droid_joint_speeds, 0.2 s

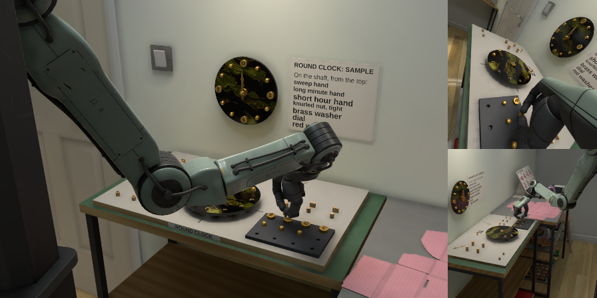R joints 56 22 78 37 -95 -80, 476 -365 918, 0 0 -100, 87 49 0, 0, tips 22 42 129, 25 67 131, 8 54 78, -14 51 69. Torso joints 768. Base. Camera -573 -467 1517, 90 22 -38, 23 -97 -2

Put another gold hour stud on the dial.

[-0.34, -0.24, 0.36, -0.04, 0.10, 0.34, 1.00, 0.000, 0.000, 0.000, 0.000, 0.000, 0.000, 0.000, 0.000, 0.000, 0.000, 0.000, 0.000, 0.000, 0.000, 0.000, 0.00]
